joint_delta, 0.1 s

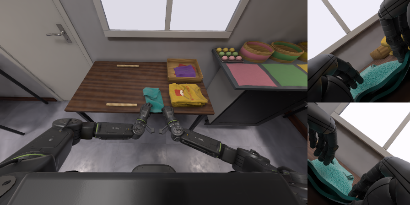R joints 18 35 -67 104 -54 -47 97, 493 -62 790, 64 20 -74, 73 13 67, 1, tips 11 26 106, 18 39 104, 3 39 106, -11 38 102, -23 40 92. L joints 47 31 -103 98 -45 -64 117, 501 23 782, 62 -24 -74, -74 13 -66, 40, tips 13 -13 104, 18 -66 106, 3 -66 105, -11 -66 102, -23 -67 92. Torso joints 723. Base. Head 0 54. Camera 126 0 1384, 59 0 -81, 0 -100 0

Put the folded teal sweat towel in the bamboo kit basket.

R500500500500501500500499t503518494i499493497m501497499r500501500 L501501500502501499499498t500497500i500503500m500502500r500502500l500502500 E501500
